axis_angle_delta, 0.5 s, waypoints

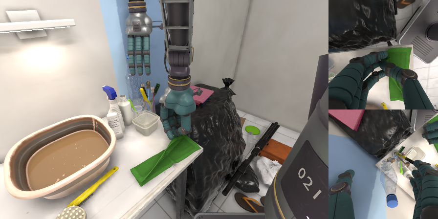R 567 -687 281, 0 0 -100, 0 100 0, 202, tips 0 -119 232, 37 116 235, 0 116 235, -37 116 235. L 395 -390 46, 2 -2 -100, -54 84 -3, 0, tips 0 1 227, 37 2 230, 0 -19 238, -37 3 230. Camera 425 146 519, 4 -84 -54, -100 -2 -4

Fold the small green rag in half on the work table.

right position: 0.0 0.0 0.0
left position: 0.4 -0.6 -0.1; rotation: -0.79 -0.60 0.05 0.5; thumb: 0.0 -1.0 -0.6; index: 0.0 0.0 0.0; middle: 0.0 2.2 -0.9; ring: 0.0 0.0 0.0
